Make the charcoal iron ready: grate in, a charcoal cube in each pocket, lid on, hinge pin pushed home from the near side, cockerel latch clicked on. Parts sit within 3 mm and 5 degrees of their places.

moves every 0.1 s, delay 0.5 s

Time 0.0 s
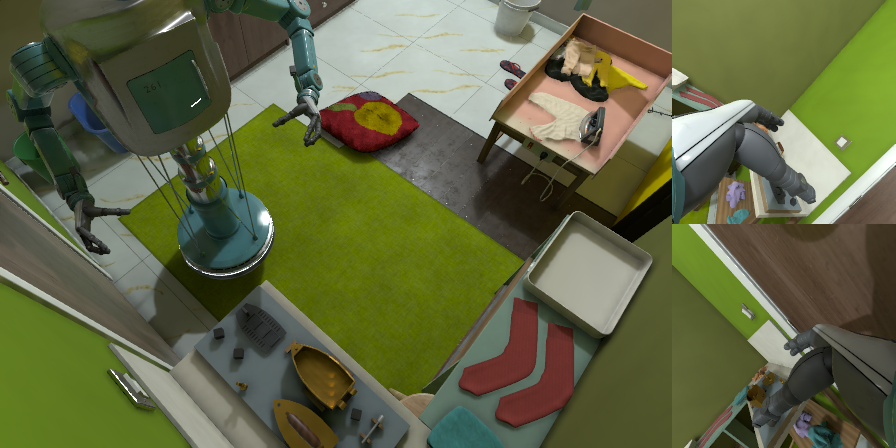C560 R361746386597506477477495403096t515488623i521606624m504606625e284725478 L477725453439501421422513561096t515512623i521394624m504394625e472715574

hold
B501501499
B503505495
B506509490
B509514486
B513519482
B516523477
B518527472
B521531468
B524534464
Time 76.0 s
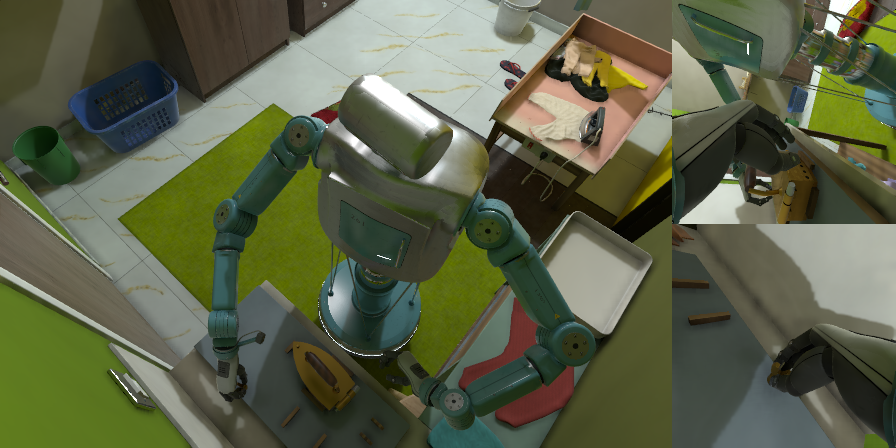C560 R445804297520598494472499404009t515535625i524560625m506559625e440747395 L543786304446584503533524409016t516469625i524438625m506438625e634731310

Rt503525489i498490496m499492495
Rt502523490i498490496m499491495
Ri498488496m499489495
Rt502521491
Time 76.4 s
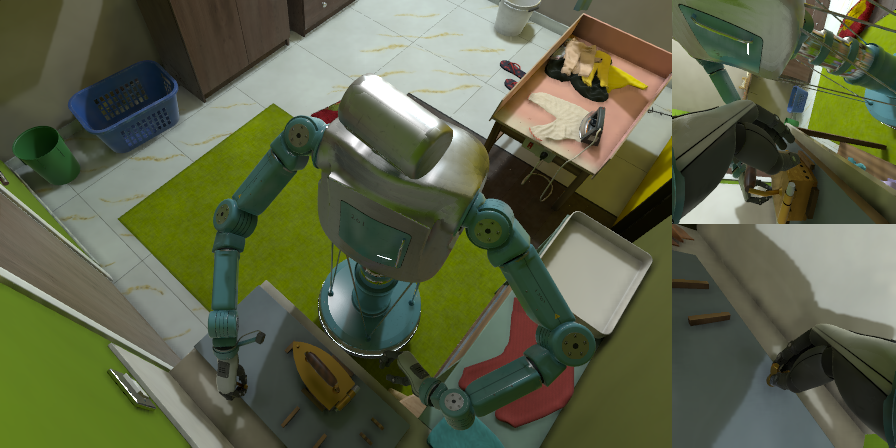C560 R445804297520598493472499404005t515536625i524557626m507556626e440747395 L543786304446584503533524409016t516469625i524438625m506438625e634731310

hold
hold
R501488501500501500500
R504475503500503500500
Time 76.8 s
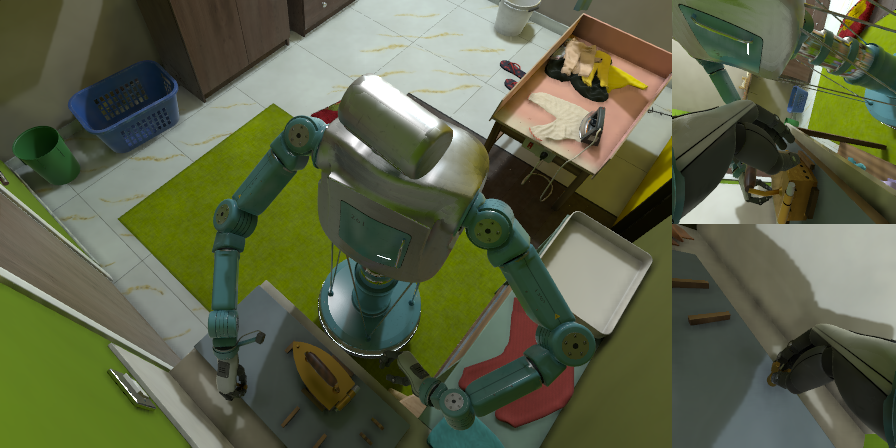C560 R445804297520598494472499404002t516540624i524557625m506556625e440747395 L543786304446584503533524409016t516469625i524438625m506438625e634731310

R514465509500508500500
R526463517501512500500
R536464522501515500500
R541468525500516500500
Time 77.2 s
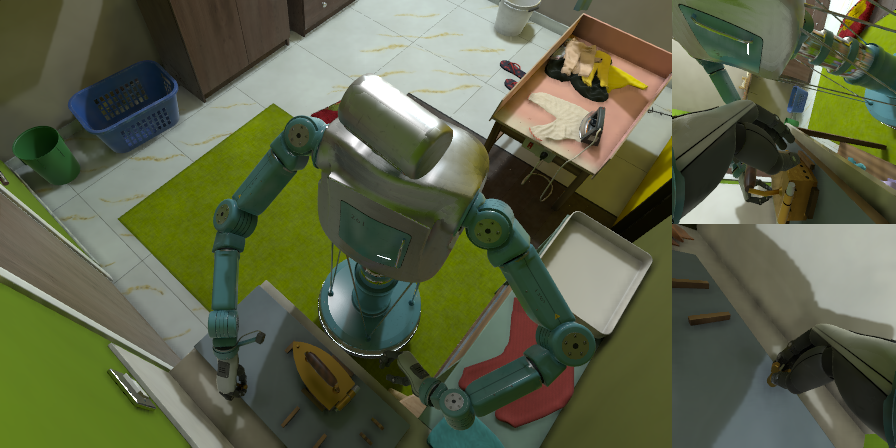C560 R445803297520598494472500404002t515539624i524557626m506556625e440747395 L543786304446584503533524409016t516469625i524438625m506438625e634731310

R544474528500516500500
R546479529500516499500
R546485529501516499500e518513493
R545492527501515500500e521514490
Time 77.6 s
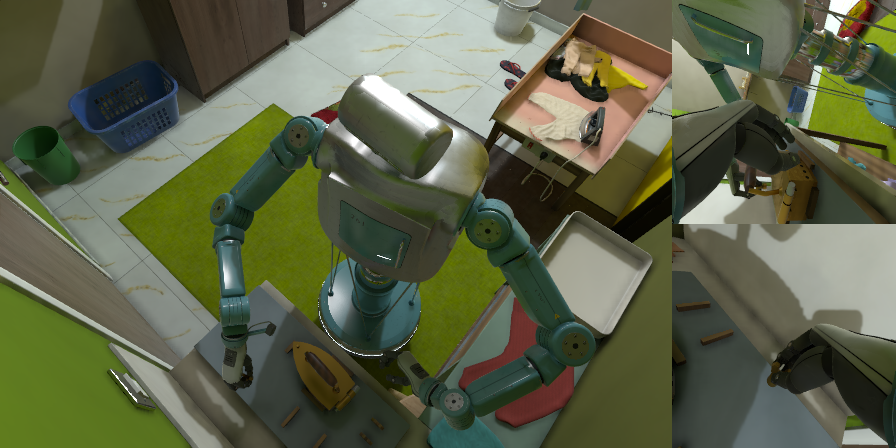C560 R453789302519598491459500409002t515539624i524557626m506556625e438746399 L543786304446584503533524409016t516469625i524438625m506438625e634731310

R534504521501511500500
R522513513501507500500
R510515506501504500500
R504511502
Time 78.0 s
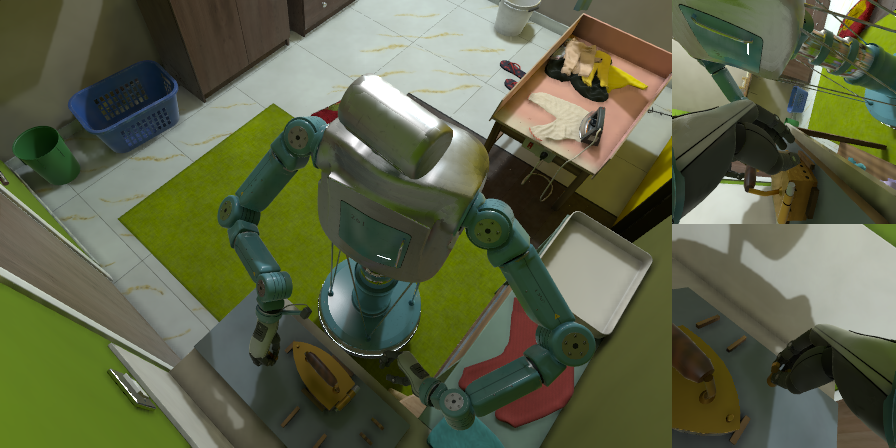C560 R471778313516598486439499421002t515539624i524557626m506556625e441751401 L543786304446584503533524409016t516469625i524438625m506438625e634731310

R501506500
hold
hold
R500500500
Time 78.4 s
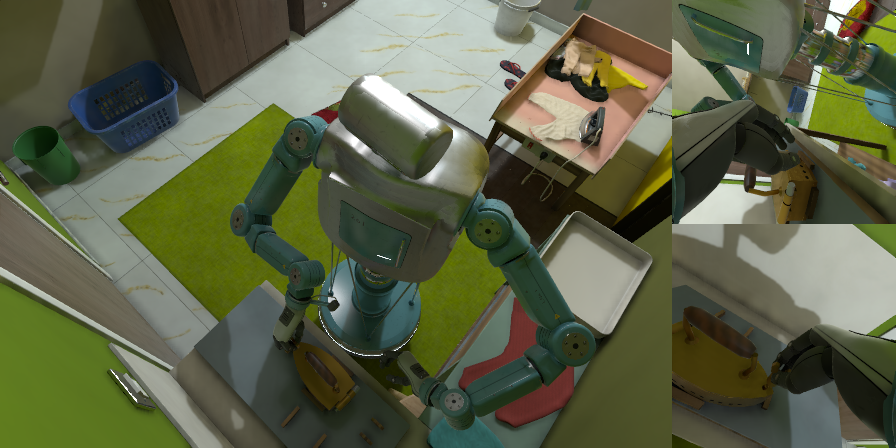C560 R483781321514598484428499431002t515539624i524557626m506556625e450758400 L543786304446584503533524409016t516469625i524438625m506438625e634731310

hold
R500501500498499501500
R500503501495498503500
R501506501495498503500t501521491i498488495
R501509501
R500508500
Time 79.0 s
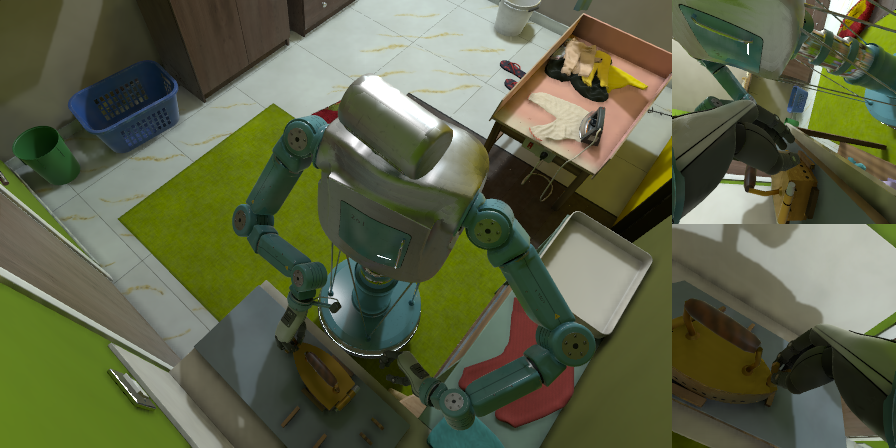C560 R483783321514598485428500431002t515539624i524557626m506556625e450758400 L543786304446584503533524409016t516469625i524438625m506438625e634731310

R500504500
R500501500
hold
hold
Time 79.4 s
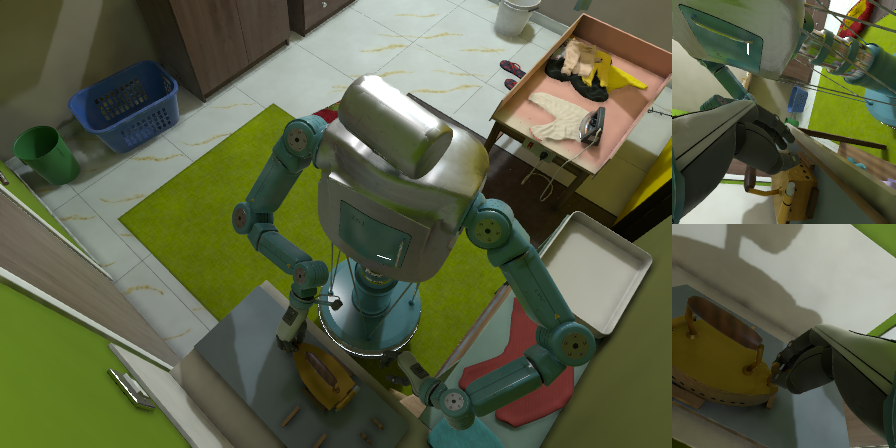C560 R483784321511597480429494430002t515539624i524557625m506556625e449759402 L543786304446584503533524409016t516469625i524438625m506438625e634731310

R500503500500501501500
R500507500499502502500
R500509500
R500510500
R500513500
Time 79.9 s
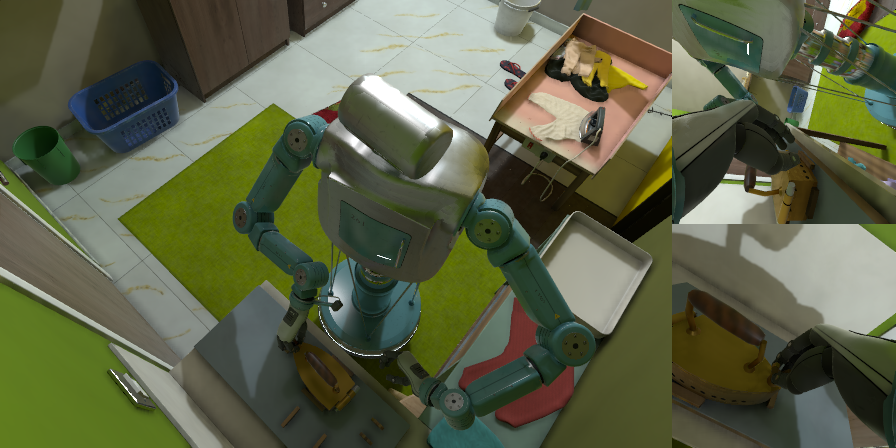C560 R483786321511597480429494430002t515539624i524556625m506556625e450759403 L543786304446584503533524409016t516469625i524438625m506438625e634731310

R500516500
Rt503523490i497491496m500490495
R500515501
hold
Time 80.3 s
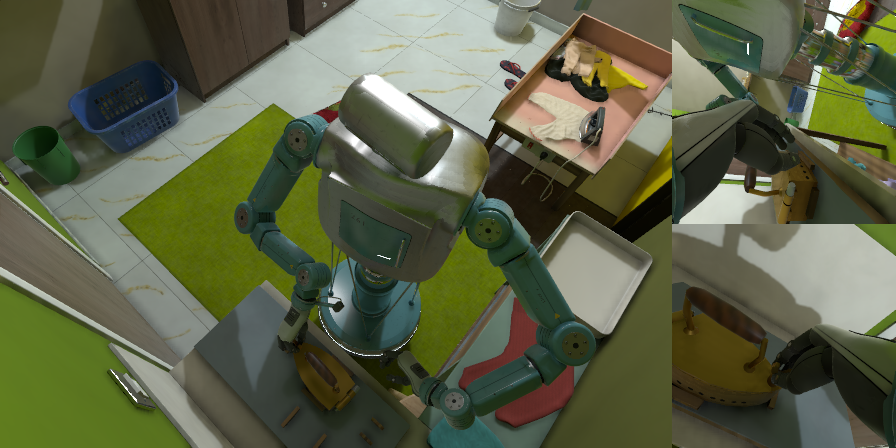C560 R483787321509597478428491431002t515539624i524556625m506556625e451760404 L544786304446584503533524409016t516469625i524438625m506438625e634731310

hold
R500510500e499499499
R500505500501500500500
R500500500500500500500
R500496500499500500500
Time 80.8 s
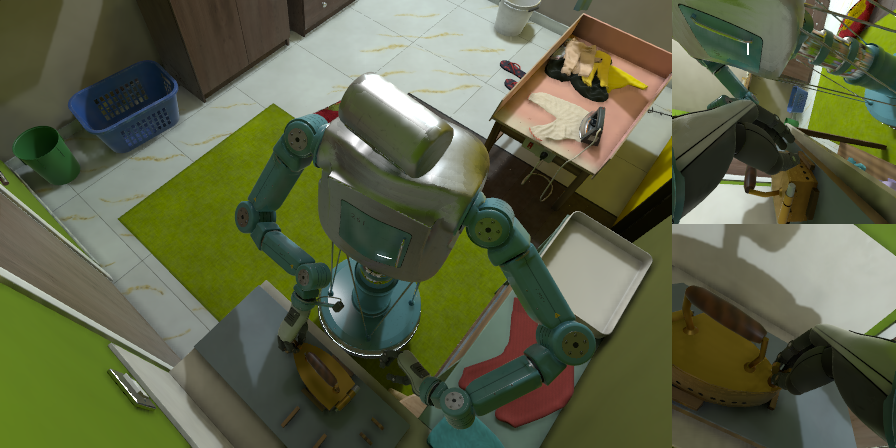C560 R483788321509597477428490431002t515538624i523556625m506556624e451760404 L544786304446584503533524409016t516469625i524438625m506438625e634731310

R500496499
hold
hold
R500498499 L500500500
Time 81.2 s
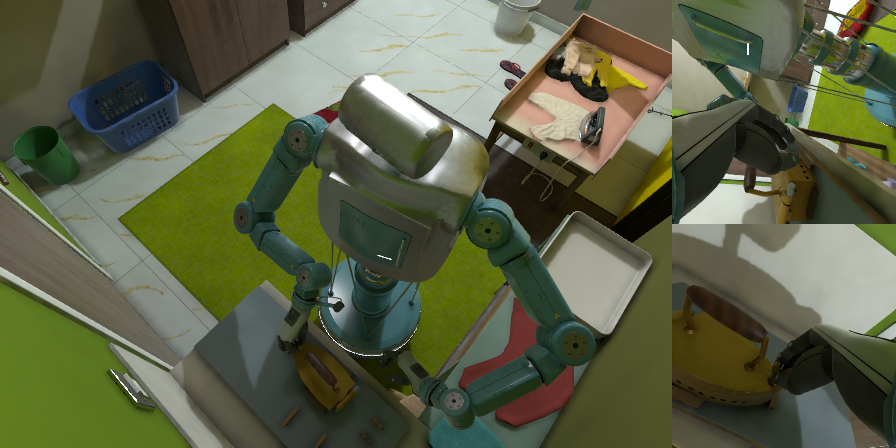C560 R483788321509597477428490431002t515539624i523556625m506556624e450760404 L544786304446584503533524409016t516469625i524438625m506438625e634731310

R501500500t503517493i499492497m499492496
Rt501506498i500497499m500497499
Rt500499500i500501500m500501500
Rt500499500i500501500m500501500
Rt500498500i500502500m500502500
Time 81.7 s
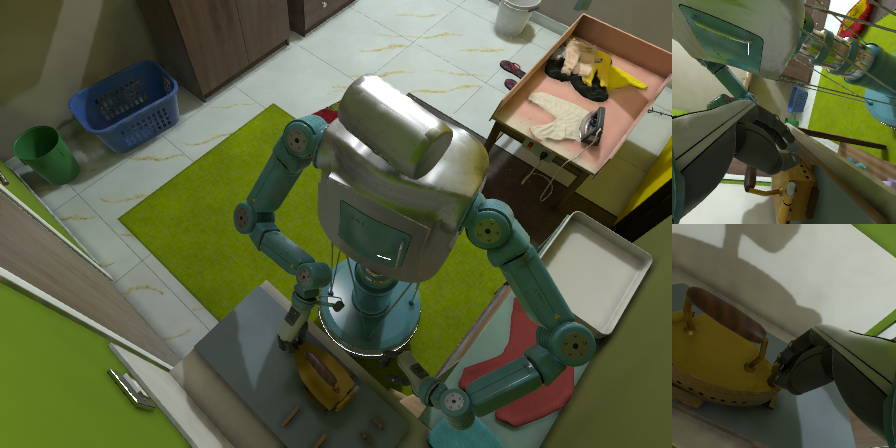C560 R483787321509597477428490431002t514539624i523556625m506556625e450760404 L543786304446584503533524409016t516469625i524438625m506438625e634731310

Rt500498500i500502500m500502500
R500501500t500497500i499504500m500504500
Rm500503500
Rt501497500i500502500
hold
R500499500t501498500i501500500
R500489500m500501500
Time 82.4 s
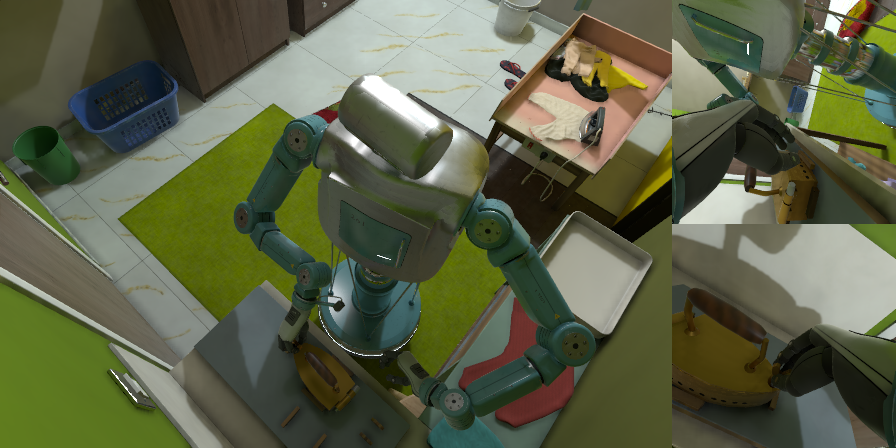C560 R483787321509597476428490431009t514535624i523559625m506559625e450760404 L543786304446584503533524409016t516469625i524438625m506438625e634731310

R500478500
R500469500
R500465500i500501500e496490484
R499467501499500499500
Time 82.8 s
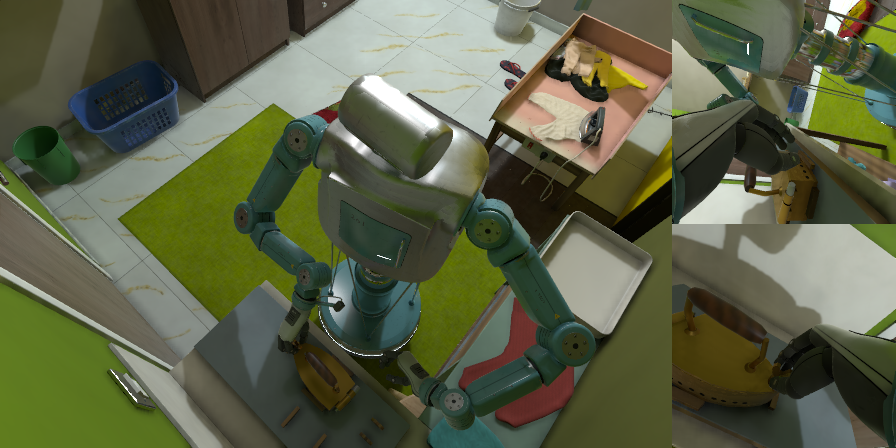C560 R483787321509597477428490431014t515532624i523562625m506562625e450760404 L543786304446584503533524409016t516469625i524438625m506438625e634731310

R496472504497500498500
R488480512494500494500
R480488521491500491500
R475495526488500489500
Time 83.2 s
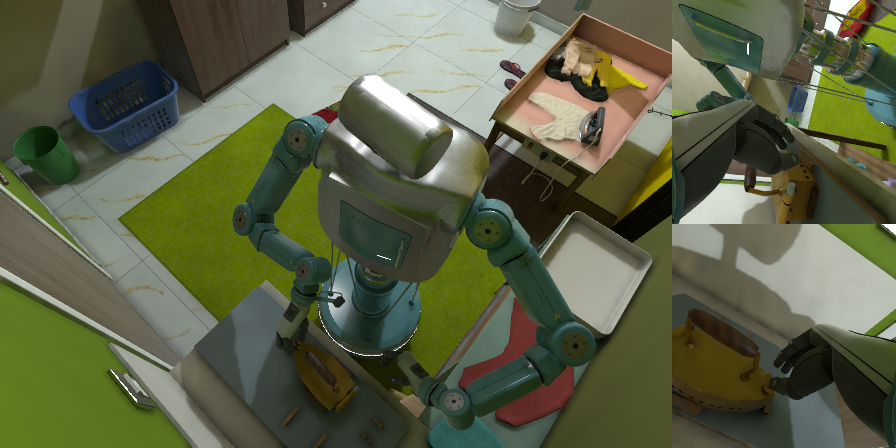C560 R483778321509597476428490431015t515532624i523562625m506562625e450759401 L543786304446584503533524409016t516469625i524438625m506438625e634731310

R475498527488500488500e475493565
R478499524490500490500e479488559
R483498519492500492500e485486547
R490499510495500496500e492491527
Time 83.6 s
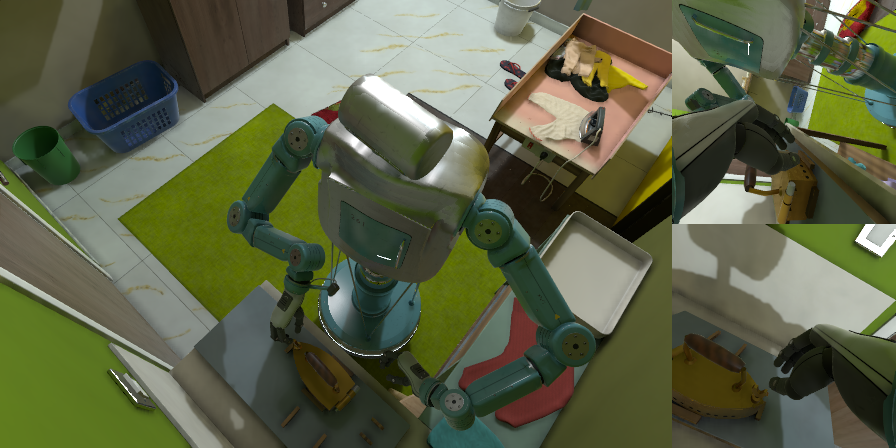C560 R480767324515594470428490432016t515532624i523563625m506563625e447756401 L544786303446584503533524409016t516469625i524438625m506438625e634731310

hold
R500501500
hold
hold
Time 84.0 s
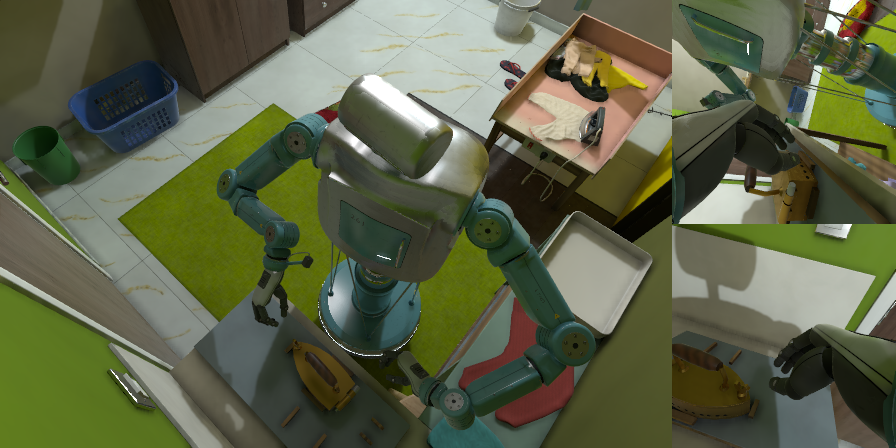C560 R471765334529585456426491433016t515532624i523563625m506563625e437754426 L543786304446584503533524409016t516469625i524438625m506438625e634731310

hold
hold
hold
hold
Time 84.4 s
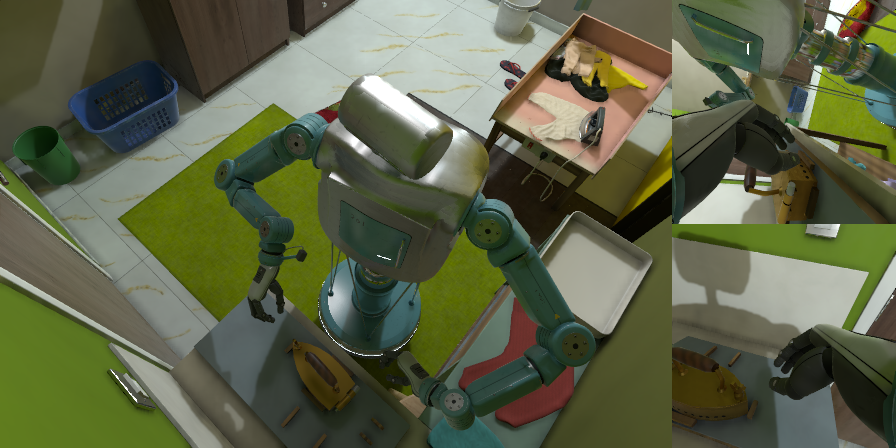C560 R469765335531583454426490433016t515532624i523563625m506563625e434751433 L543786304446584503533524409016t516469625i524438625m506438625e634731310

hold
hold
hold
hold
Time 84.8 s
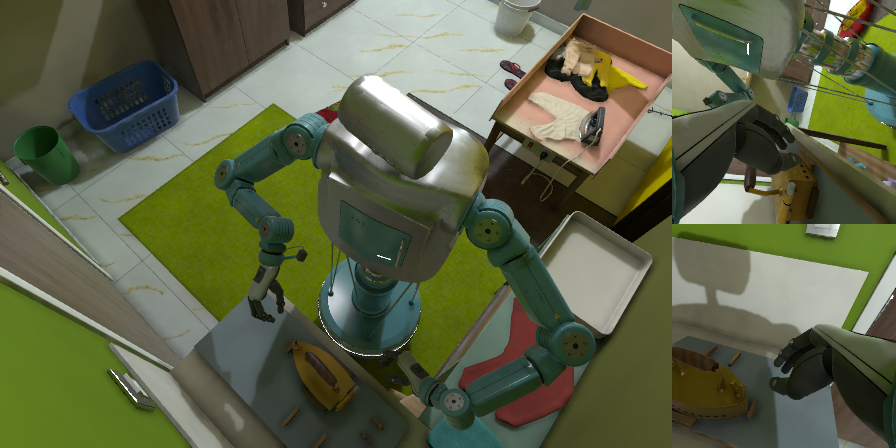C560 R469765335531583454426490433016t515532624i523563625m506563625e435752432 L543786304446584503533524409016t516469625i524438625m506438625e634731310

hold
hold
hold
hold
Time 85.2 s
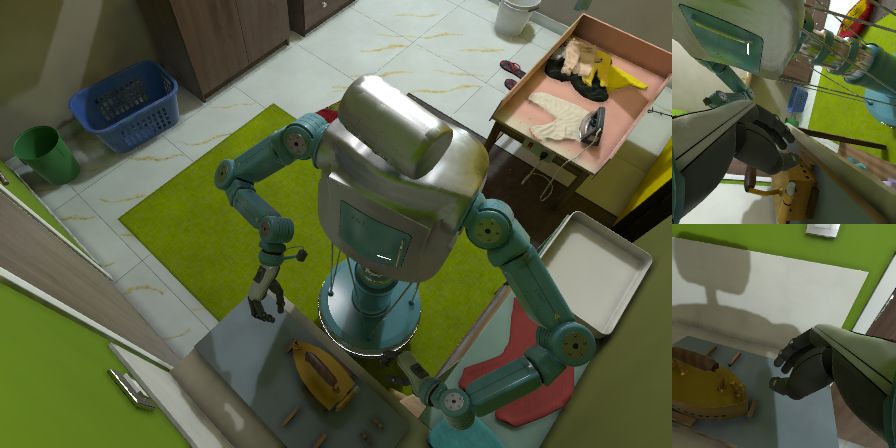C560 R469765335530583454426490433016t515532624i523563625m506563625e435752432 L543786304446584503533524409016t516469625i524438625m506438625e634731310

done
